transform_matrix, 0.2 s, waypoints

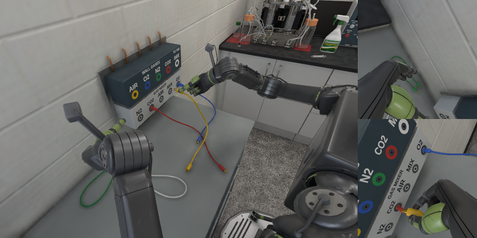R 601 -30 260, 56 73 -40, 50 -68 -54, 2, tips 16 36 125, 16 61 126, 7 46 62, -10 43 55, -22 42 51. L 533 360 342, 69 -62 -37, -37 -74 56, 96, tips 15 12 123, 21 -106 124, 4 -106 125, -13 -107 122, -28 -104 102. Base. Camera 158 481 694, 51 -55 -66, -76 -65 -4
right matrix: 0.663 0.500 0.557 0.601 -0.101 -0.677 0.729 -0.030 0.741 -0.540 -0.399 0.260; gripper: 0.002; thumb: 0.016 0.036 0.125; index: 0.016 0.061 0.126; middle: 0.007 0.046 0.062; ring: -0.010 0.043 0.055; little: -0.022 0.042 0.051
left matrix: 0.621 -0.373 0.689 0.533 0.246 -0.742 -0.624 0.360 0.744 0.557 -0.369 0.342; gripper: 0.096; thumb: 0.015 0.012 0.123; index: 0.021 -0.106 0.124; middle: 0.004 -0.106 0.125; ring: -0.013 -0.107 0.122; little: -0.028 -0.104 0.102
base: 0.000 0.000 0.000

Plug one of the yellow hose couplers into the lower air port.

right matrix: 0.722 0.362 0.589 0.624 -0.168 -0.735 0.657 -0.039 0.671 -0.574 -0.470 0.221; gripper: 0.000; thumb: 0.018 0.056 0.117; index: 0.019 0.041 0.119; middle: 0.007 0.045 0.063; ring: -0.010 0.043 0.056
left matrix: 0.615 -0.371 0.696 0.533 0.253 -0.743 -0.619 0.360 0.747 0.557 -0.364 0.342
base: 0.000 0.000 0.001
